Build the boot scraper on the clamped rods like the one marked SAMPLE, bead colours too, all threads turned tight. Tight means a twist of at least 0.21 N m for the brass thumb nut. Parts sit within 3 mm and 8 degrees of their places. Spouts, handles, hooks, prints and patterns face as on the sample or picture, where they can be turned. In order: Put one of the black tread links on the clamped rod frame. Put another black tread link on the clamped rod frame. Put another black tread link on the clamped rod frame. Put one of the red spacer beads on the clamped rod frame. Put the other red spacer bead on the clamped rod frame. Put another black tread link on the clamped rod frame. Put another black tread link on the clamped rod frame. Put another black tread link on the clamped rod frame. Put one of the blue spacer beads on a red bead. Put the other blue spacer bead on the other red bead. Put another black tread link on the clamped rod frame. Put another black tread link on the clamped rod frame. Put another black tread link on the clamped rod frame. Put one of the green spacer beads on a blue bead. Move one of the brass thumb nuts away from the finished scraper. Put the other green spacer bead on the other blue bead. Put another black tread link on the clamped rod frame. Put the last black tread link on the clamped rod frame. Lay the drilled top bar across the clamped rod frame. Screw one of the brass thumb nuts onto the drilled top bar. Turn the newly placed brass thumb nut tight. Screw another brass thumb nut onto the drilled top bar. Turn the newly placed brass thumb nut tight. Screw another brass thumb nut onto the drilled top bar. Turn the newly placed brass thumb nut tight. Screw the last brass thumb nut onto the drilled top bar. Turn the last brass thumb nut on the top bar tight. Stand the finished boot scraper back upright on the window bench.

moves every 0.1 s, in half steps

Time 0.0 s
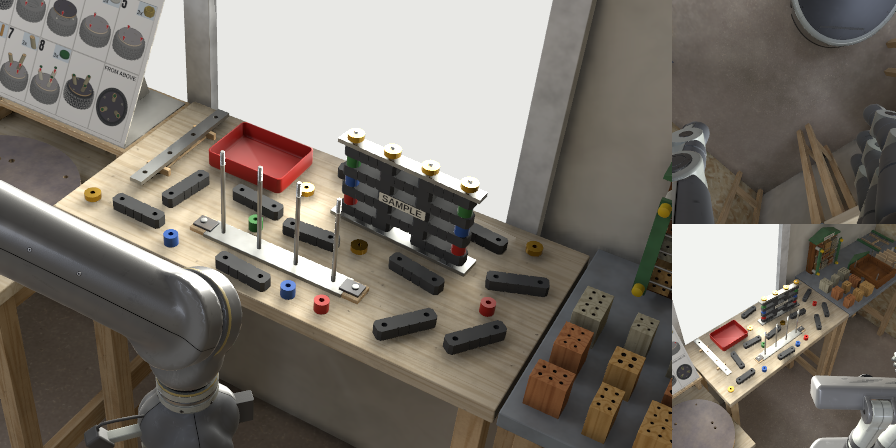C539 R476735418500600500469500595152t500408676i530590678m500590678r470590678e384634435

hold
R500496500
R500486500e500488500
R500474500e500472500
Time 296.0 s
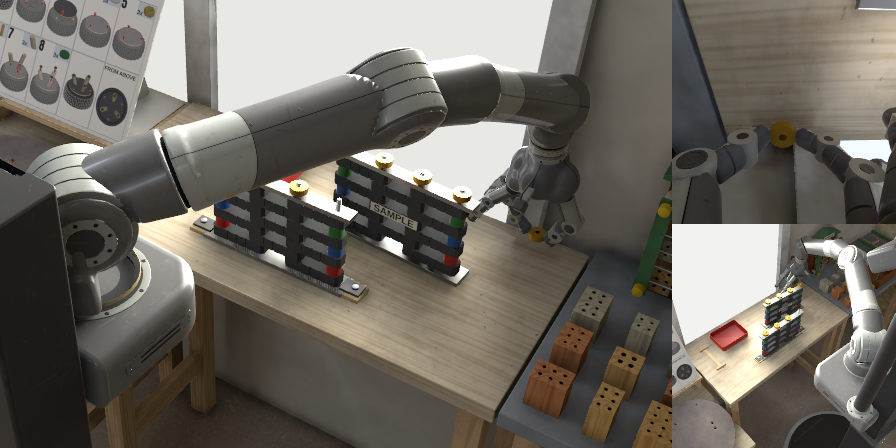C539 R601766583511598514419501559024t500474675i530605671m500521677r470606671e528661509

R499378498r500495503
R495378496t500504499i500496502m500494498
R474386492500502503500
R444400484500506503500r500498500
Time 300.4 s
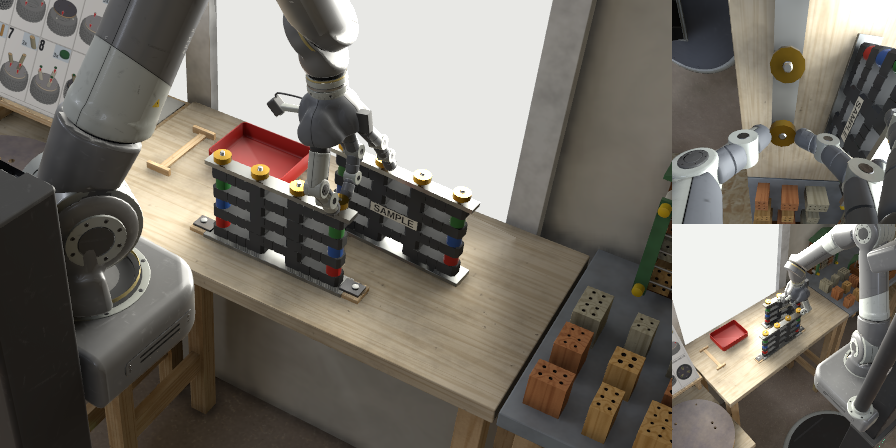C539 R516737558515598491551500586023t500474676i530607671m500521677r470607670e475598502

R499502498500500500500i500497502r500494503
R500502500i500496502
hold
R498502514505498506500t500502499i500499500m500497499r500501500
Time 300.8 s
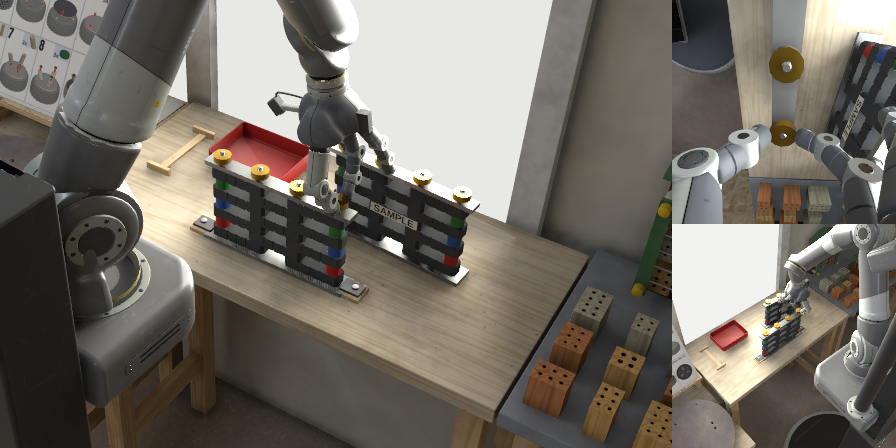C539 R516737558515598491551500586024t500474676i530602673m500521677r470601673e475598502

R493506545512498523500t500501500i500503499m500499500r500502499
R505506568516498528500t500500499m500502500
R536502573512498516500t500501499i500502499m500505500
R562500551t500502499m500506501
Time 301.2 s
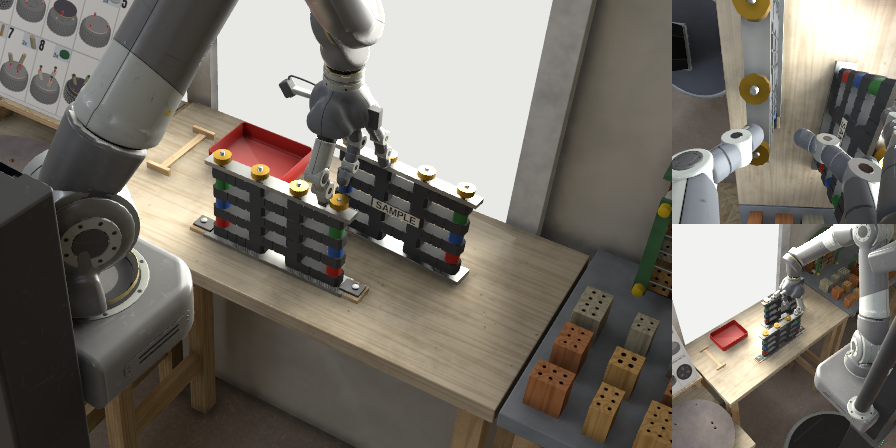C539 R517738569500600499552501586031t500467676i530605672m500522677r470598675e485603503

R575498507t500500499i500505497m500508501r500509495e541522495
R556496464i500512492r500514491e523506473
R513498436i500513490r500515490
R471502440t500499500i500511492m500502500r500513491
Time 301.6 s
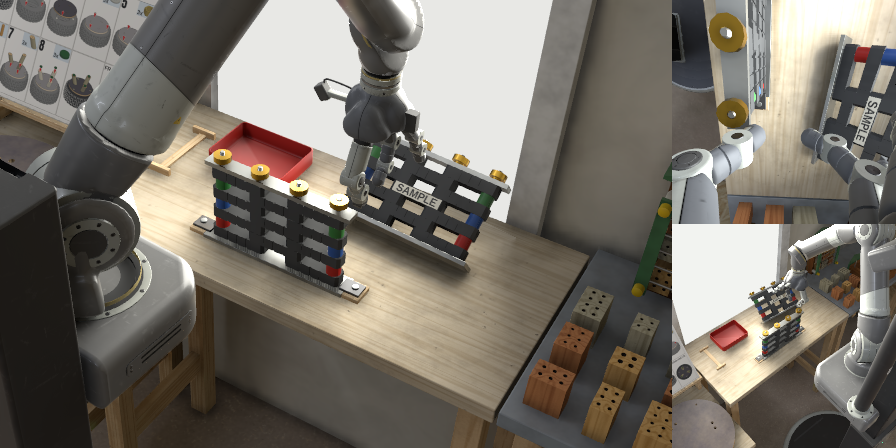C539 R527738564500600500550500586038t500468676i530614666m500529678r470613666e489604499

R444502464i500509492r500509493
R438502500i500506495m500501500r500507495
R446500542i500503497r500505496
R477500567t500502500i500503497r500503497
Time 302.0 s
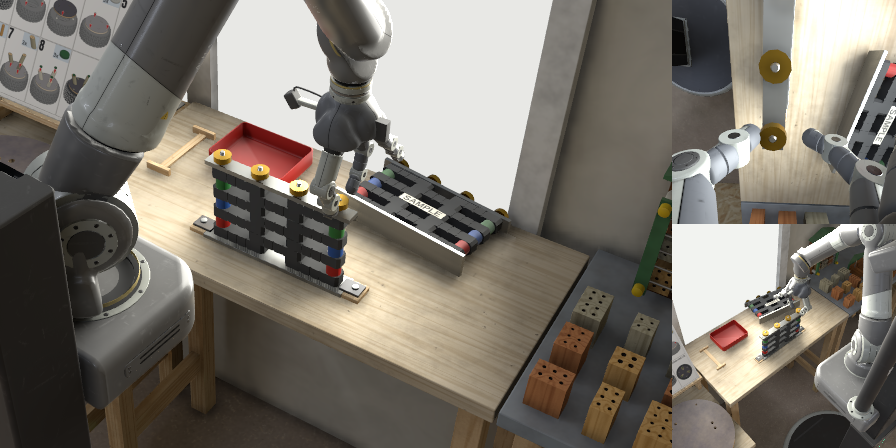C539 R516738562500600500550500586044t500463676i530620661m500530678r470624658e483601499

R521500569t500505499
R557498545t500507499r500504496
R575496505t500507499i500503497r500505496
R560498464i500503497
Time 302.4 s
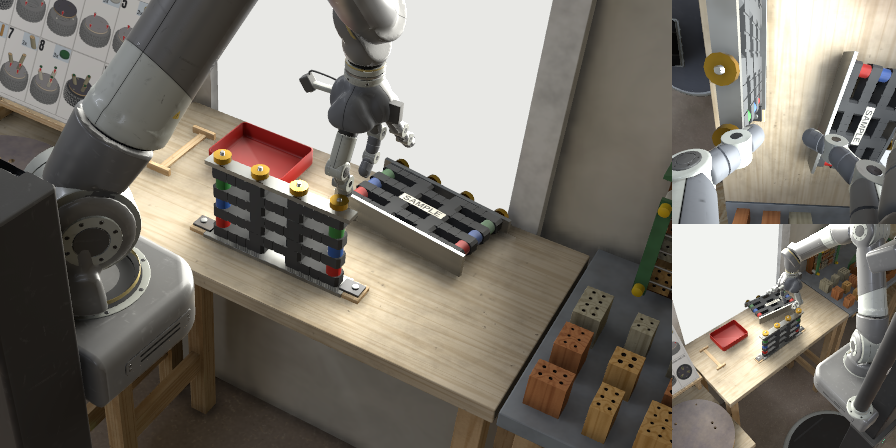C539 R525737571500600499550501586039t500467676i530618662m500530678r470621660e489606504

R514500438t500501500i500506494r500504496
R471502440t500499500r500501499
R444500464e466476478
R440500499t500498500e475486496
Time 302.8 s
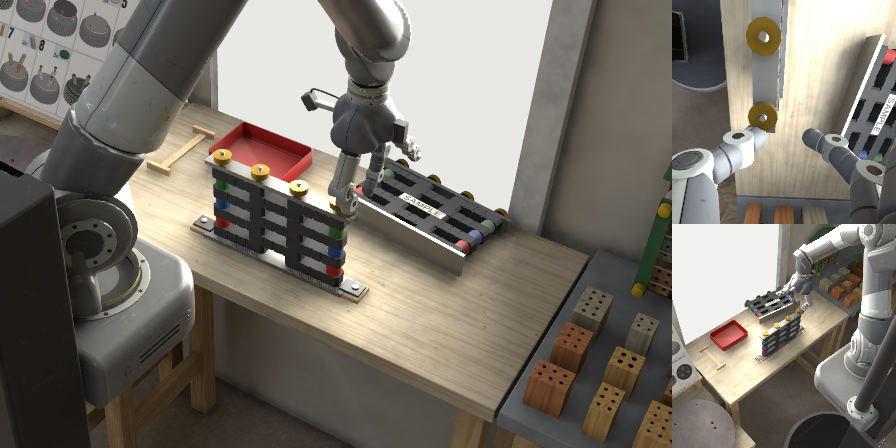C539 R522738559501600500550500587039t500468676i530619662m500530678r470625657e485601497

R447500543
R478500568
R522500571t500505499
R557500545t500507499
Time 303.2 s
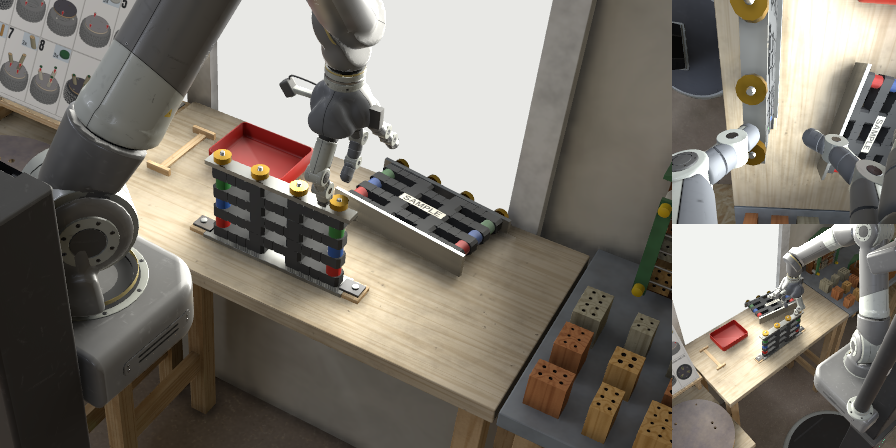C539 R517738570500600500550500586044t500462676i530619662m500530678r470625657e486603503

R576498502t500507499
R558496465t500504499
R514500441t500501500
R471502440t500499500
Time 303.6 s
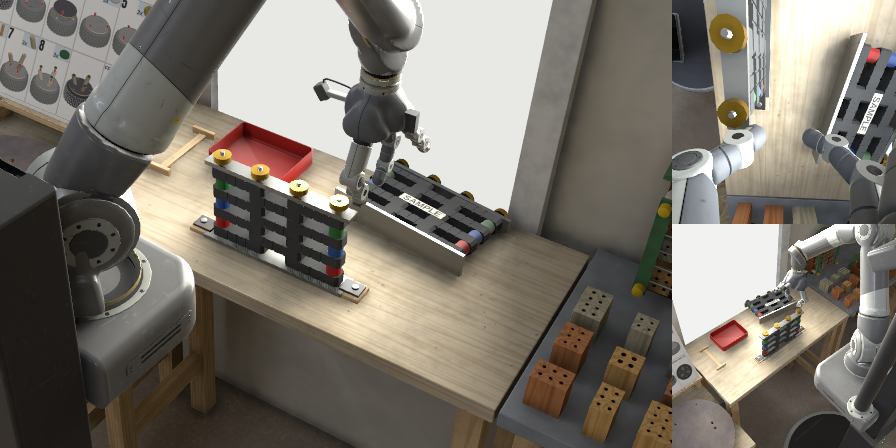C539 R527738564500600500550500586038t500469675i530619662m500530678r470625657e489604500

R446500463
R440500499
R447500543t500499500
R480500567t500501500e515516531
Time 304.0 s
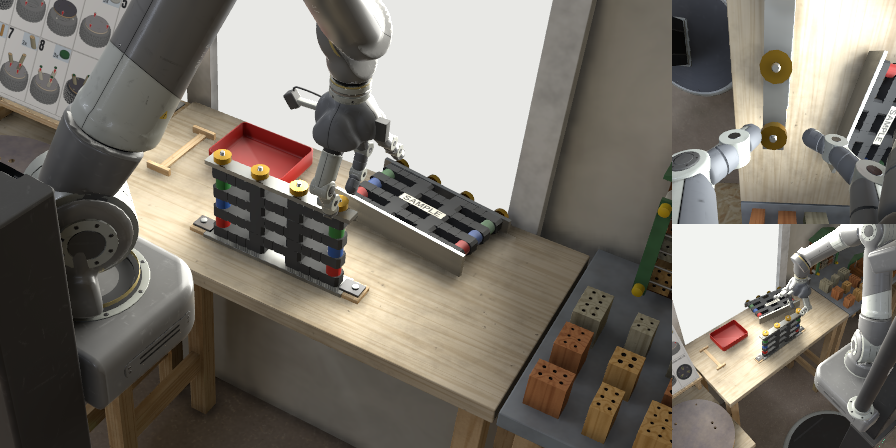C539 R516738562500600500550500587044t500463676i530619662m500530678r470625657e482601499

R524500569t500505499e535528531
R557500545t500507499
R575498505t500508499
R560496464i500503497
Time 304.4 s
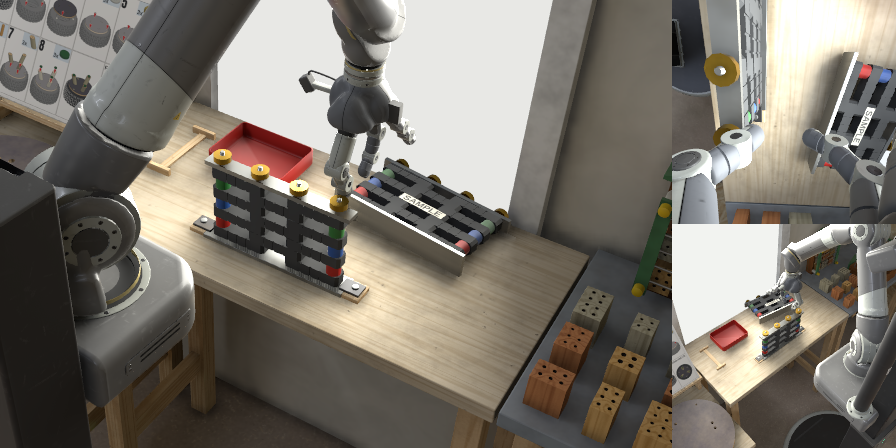C539 R525738571500600499550501586039t500467676i530619662m500530678r470625657e489606503

R515500439t500501500i500506495
R471502440t500499500i500503497
R444500464i500505496
R438500500t500498500i500503497
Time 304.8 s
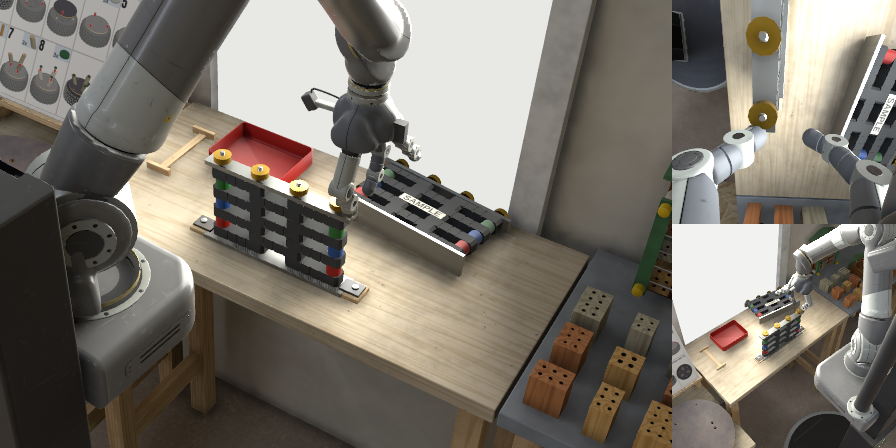C539 R522738559501600500550500587038t500468676i530622660m500530678r470625657e485601497

R447502543t500498500i500503497
R479500570t500501500
R521500576t500504499
R558498552t500507499
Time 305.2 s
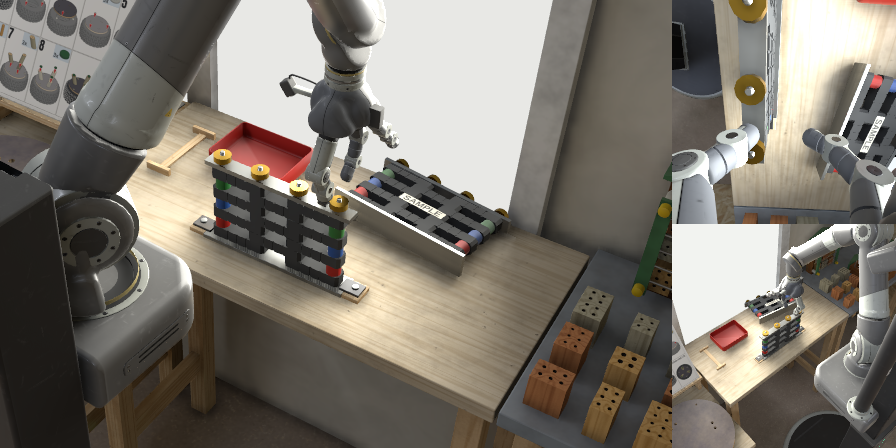C539 R517738571500600500550500586044t500462676i530624657m500530678r470625657e485603503

R577498503t500507499e539522496
R558498460t500503500
R516500431t500501500
R473502436
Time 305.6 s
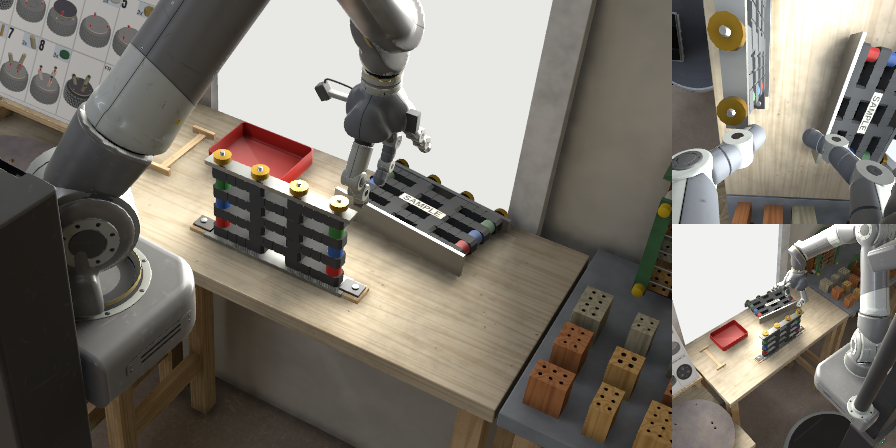C539 R528738564500600500550500587039t500468676i530625657m500530678r470625657e489605499

R441500464t500499500
R437500502
R449500542
R479500573
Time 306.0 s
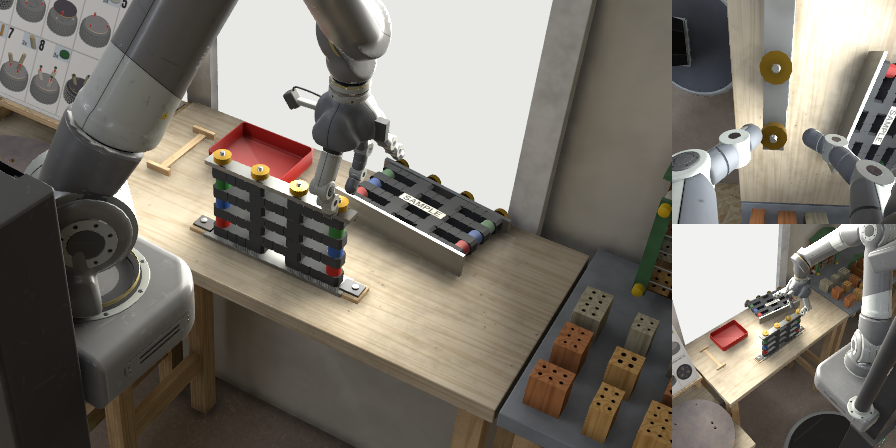C539 R516738562500600500550500586044t500463676i530625657m500530678r470625657e483601499

R519500583t500505499
R557498557t500508499
R578498502
R561498455t500502500
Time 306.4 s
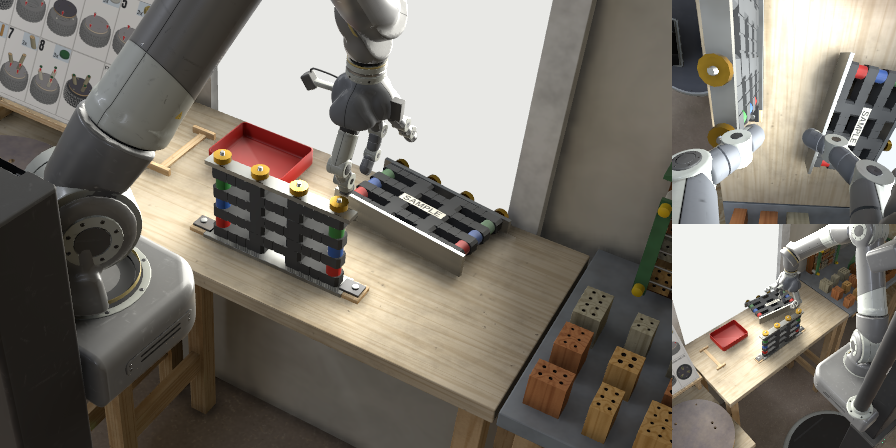C539 R525738572500600499550501586039t500468676i530625657m500530678r470625657e490606504

R517500425e496484454
R474502430t500499500
R442502461
R440500489
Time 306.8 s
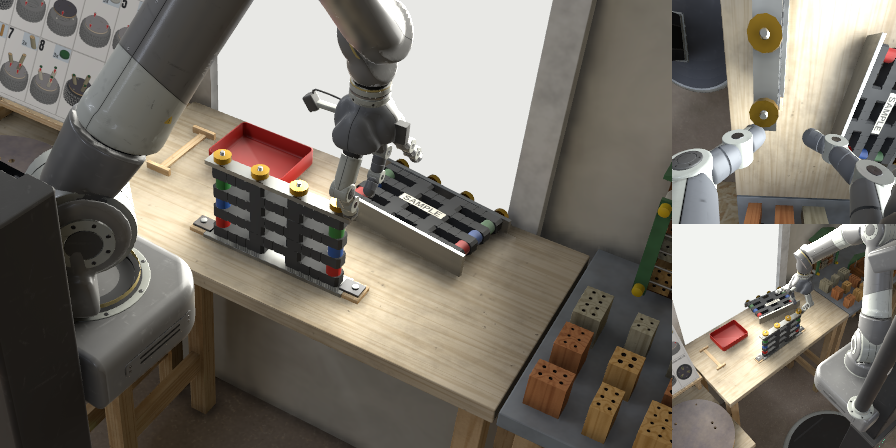C539 R522738559500600500550500587039t500468676i530625657m500530678r470625657e485601496

R468500501
R492500503
hold
hold
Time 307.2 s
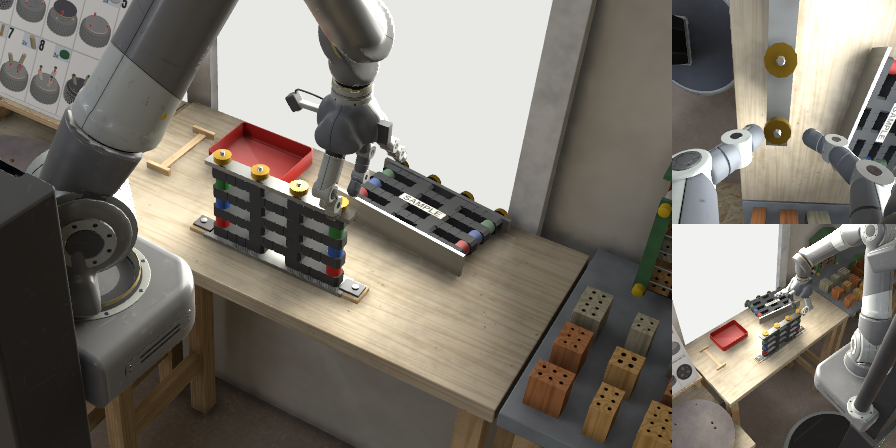C539 R518738559500600500550500586040t500467676i530625657m500530678r470625657e483600496

Rt500501500
hold
R501500502
hold
Rt500502500
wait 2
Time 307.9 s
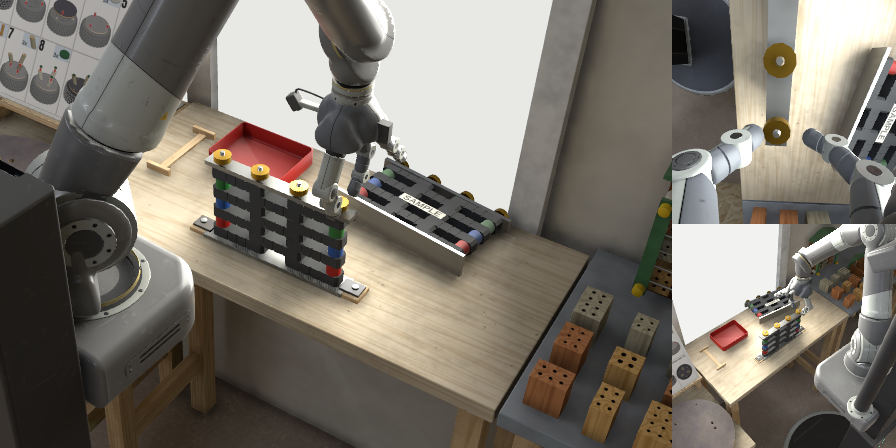C539 R518738559500600500550500587040t500466676i530625657m500530678r470625657e483600497

R486500532
R480500564t500503499
R506500580
R542500574t500509498
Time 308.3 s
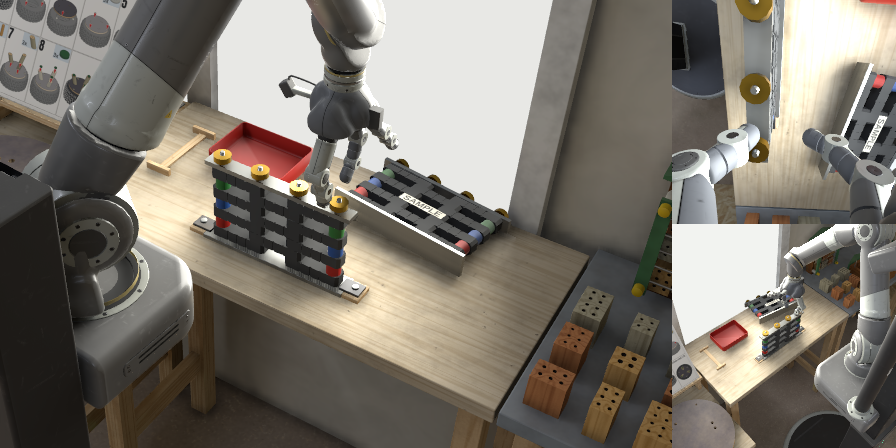C539 R516737570500600499550500586043t500463677i530625657m500530678r470625657e485603502

R571500522t500508498
R574498469t500502500
R536498431t500499500
R489502421t500498501
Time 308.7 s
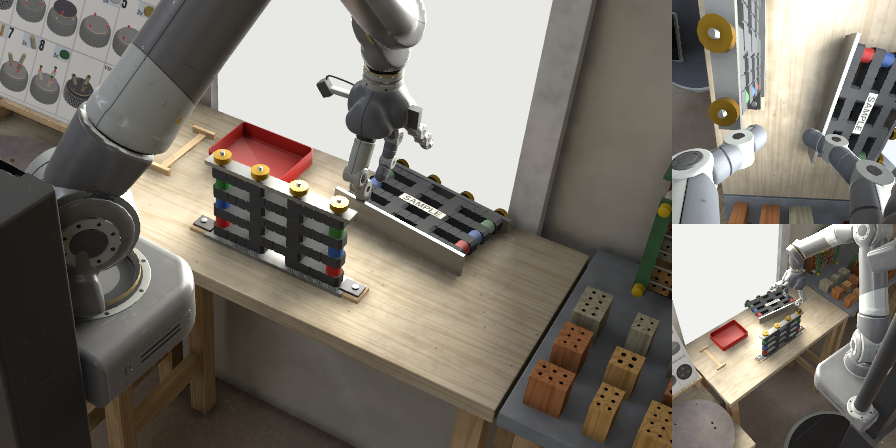C539 R529738566500600500550501587037t500469675i530625657m500530678r470625657e490605501

R449502448
R431500486e465478489
R441500528t500499500e484494512
R462500563e504510532
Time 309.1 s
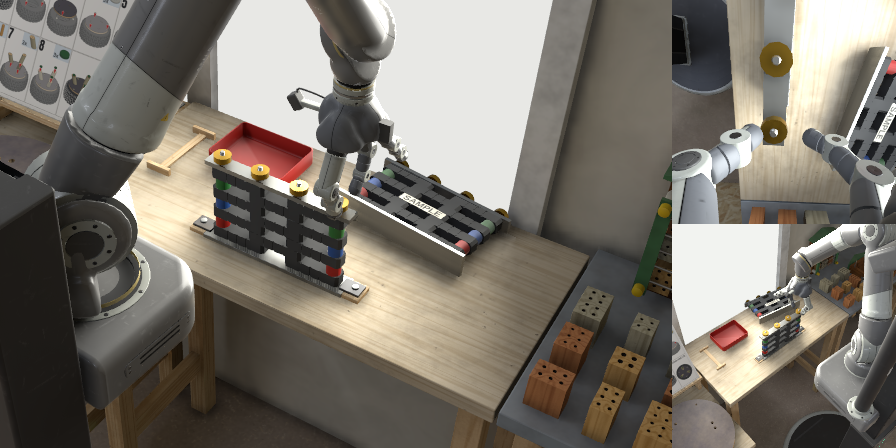C539 R517738561500600500550500587043t500463677i530625657m500530678r470625657e483601498

R503500582
R543500575t500508498
R570500525t500508498
R572498470t500503499
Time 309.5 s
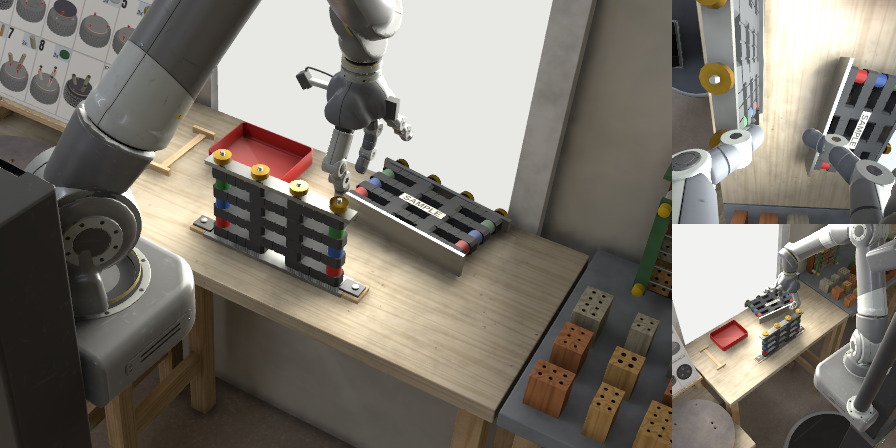C539 R524738574500600499550501587039t500468675i530625657m500530678r470625657e490606505

R536498431t500500501
R492502421t500499501
R452502448
R432500485
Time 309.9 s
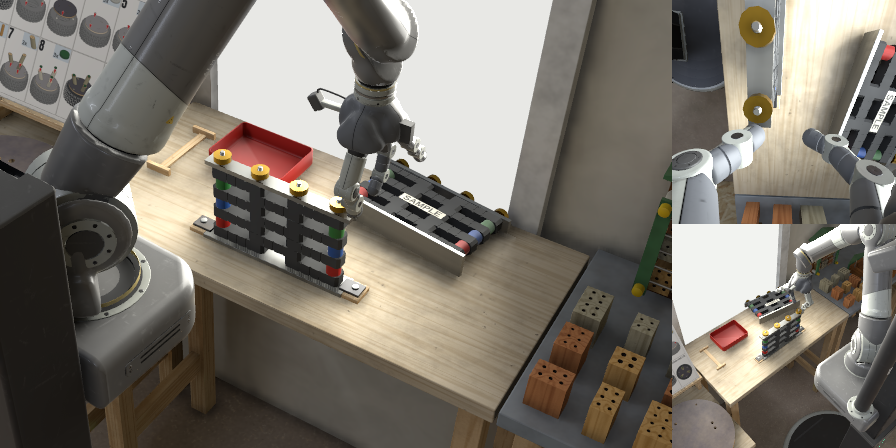C539 R524738559500600500550500587039t500467676i530625657m500530678r470625657e486602497

R441500528
R463500564
R503500582t500504499e530526538
R541498579t500509498
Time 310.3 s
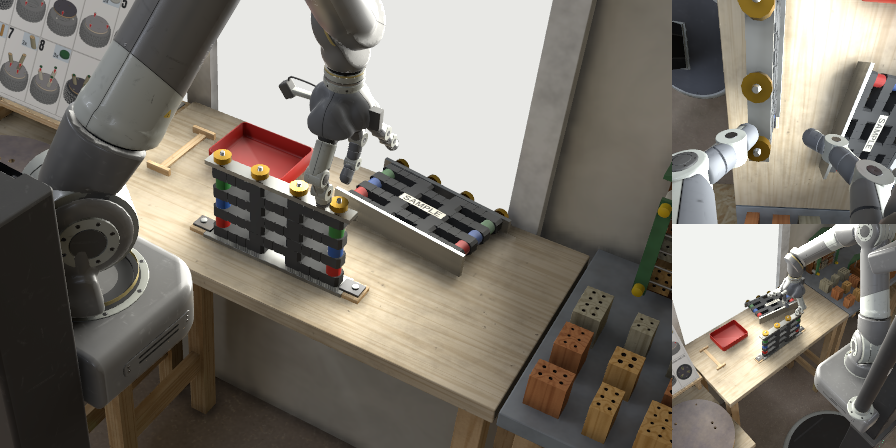C539 R516737569500600499550501586047t500460677i530625657m500530678r470625657e485603502

R573500528t500510498
R575500470t500503499
R538498433
R492500422t500499500
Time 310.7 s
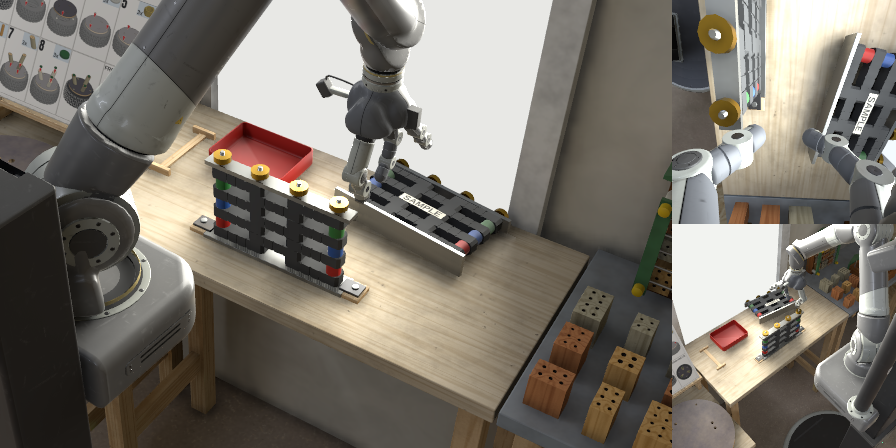C539 R529738566500600500550500587038t500468675i530625657m500530678r470625657e490606500

R451502447
R433500480
R454500499
hold
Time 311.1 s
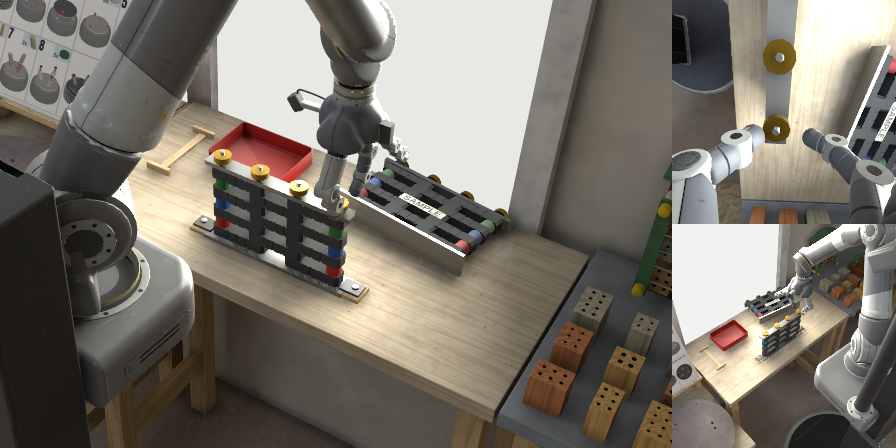C539 R518738559501600500550500587040t500467675i530625657m500530678r470625657e483600497

R500502503
hold
R498498501t500496501m500505500
R495490496t500485500m500514500
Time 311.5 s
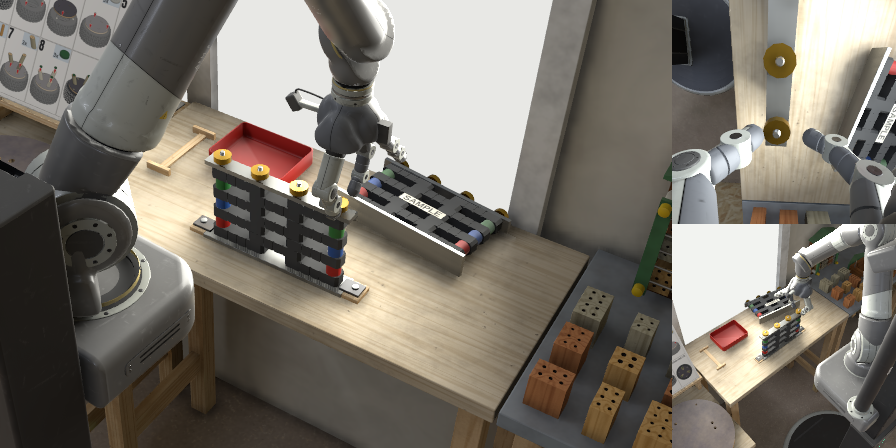C539 R518738559500600500550500587042t500466676i530625657m500531678r470625657e483600497

R493478490t500482500m500515500
R492450489t500488500
R491424487t500496500m500505500
R479412468
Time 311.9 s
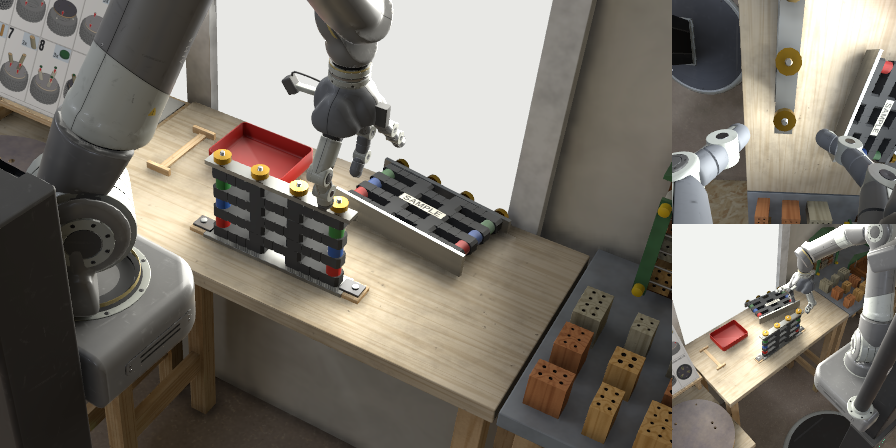C539 R516727557501600500550500587070t500451676i530625657m500545678r470625657e474595492

R467412445
R458426429
R456444426
R464460437
